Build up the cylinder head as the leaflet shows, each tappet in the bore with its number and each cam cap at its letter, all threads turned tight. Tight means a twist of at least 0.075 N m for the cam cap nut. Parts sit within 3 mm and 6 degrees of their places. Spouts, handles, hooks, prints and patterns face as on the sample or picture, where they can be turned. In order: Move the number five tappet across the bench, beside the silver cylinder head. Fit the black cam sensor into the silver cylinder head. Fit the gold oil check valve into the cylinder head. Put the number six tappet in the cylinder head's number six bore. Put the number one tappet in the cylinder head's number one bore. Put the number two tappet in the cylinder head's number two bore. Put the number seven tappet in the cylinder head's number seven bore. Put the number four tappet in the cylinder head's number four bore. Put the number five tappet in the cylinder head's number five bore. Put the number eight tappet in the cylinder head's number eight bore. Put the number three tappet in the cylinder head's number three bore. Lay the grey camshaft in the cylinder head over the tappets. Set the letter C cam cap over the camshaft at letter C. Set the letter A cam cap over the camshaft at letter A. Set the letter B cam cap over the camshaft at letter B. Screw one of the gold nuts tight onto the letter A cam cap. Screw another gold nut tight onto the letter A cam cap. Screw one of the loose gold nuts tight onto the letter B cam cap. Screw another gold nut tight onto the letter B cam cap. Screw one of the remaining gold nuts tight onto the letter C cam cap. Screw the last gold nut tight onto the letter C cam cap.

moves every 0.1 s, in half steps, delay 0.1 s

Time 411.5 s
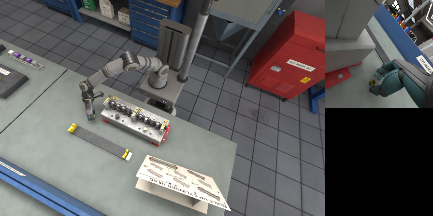C560 R406742364500600500493500400024t513521605i520557605m505558606e469653404

hold
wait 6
Rt500507500i500495500m500495500
hold
Rt500507500i500495500m500494500
Rt500506500i500495500m500494500
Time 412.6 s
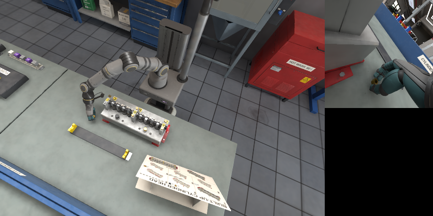C560 R406744364500600500493500400017t513525605i520554605m505555606e468654404

Rt500506500i500495500m500494500
Rt500506500i500495500m500494500
Rt500503499i499498499m500499499
Rt501506498i499498499m500498499
hold
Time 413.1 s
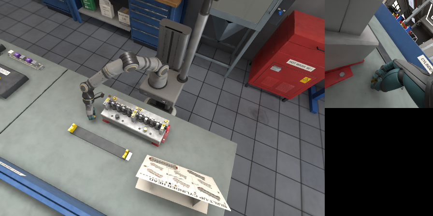C560 R406743364500600500493500400008t512529606i521550606m505549606e468654404

Rt501506498
Ri499497499m500498499
hold
hold
R500496500
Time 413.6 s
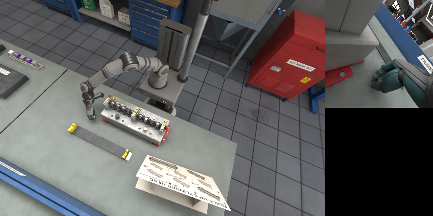C560 R406744364500600500493500400007t513530605i520551606m505549606e468654404

R502476501
R506450501
R516418503
R528394507
R540380510e563434521
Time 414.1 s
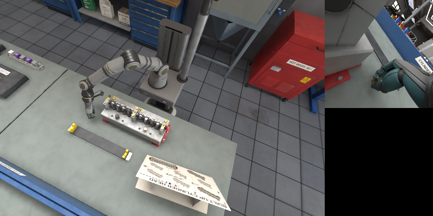C560 R407737364500600500493500400007t513530605i520551606m505549606e471650405

R546376511
R552378512
R556382513501502498500
R566392516
R574410518
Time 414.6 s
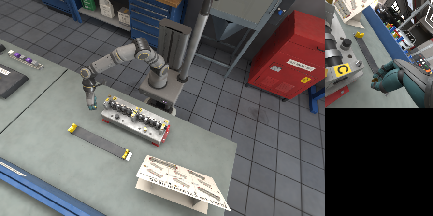C560 R418708367500600500493500400007t513530605i520551606m505549606e489633414

R571446519
R561480516500502500500
R538500509
hold
hold
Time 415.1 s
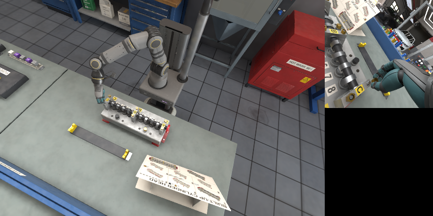C560 R431700370499600500491500400007t513530605i520551606m505549606e499628423

hold
hold
Rt500505498
R498500499
hold
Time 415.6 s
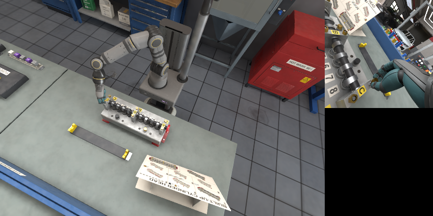C560 R431700370500600500491500400007t513530605i520551606m505549606e499628423

hold
R498500499
R497504501
R499508502
R499510502
R499512502
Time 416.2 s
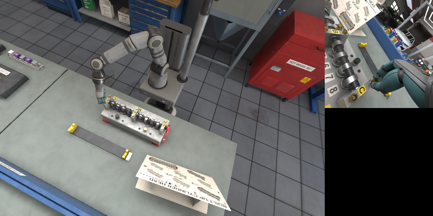C560 R431701371500600500491500400007t512530604i520551606m505549606e499628423

R500514500
R500514500
hold
hold
hold
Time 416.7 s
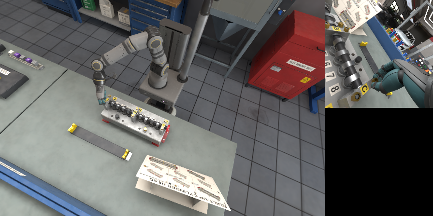C560 R431703371500600500491500400007t512530604i520551606m505549606e498628422

hold
Rt500502500i500498500m500499500
Rt501500500i500499500m500499500
Rt500499500i500501500m500501500
R496500500t500498500i500502500m500502500
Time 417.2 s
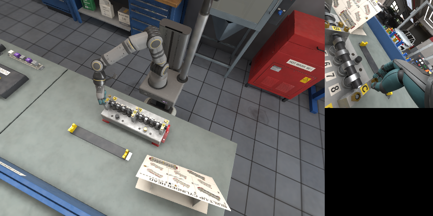C560 R431703371500600500491500400009t512529605i520551606m505549606e498628422

R475500501500508500500t500498500i500503500m500503500
R457502502500518500500t500497500i500503500m500503500
R471502486500526500500t500497500i500503500m500503500
R503502470500530500500t500497500m500503500
R542500467500530500500i500500499
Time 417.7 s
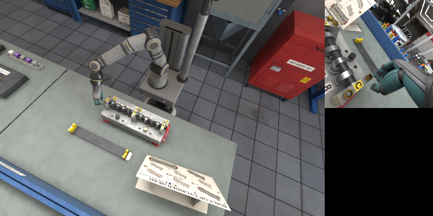C560 R426703369500600500479500402017t512525605i520556606m505554606e497629421

R563498479500528500500
R560498504500526500500t503500500
R544498524500524500500t510504500m500500499
R500500542
R461500548500508500500t502501500
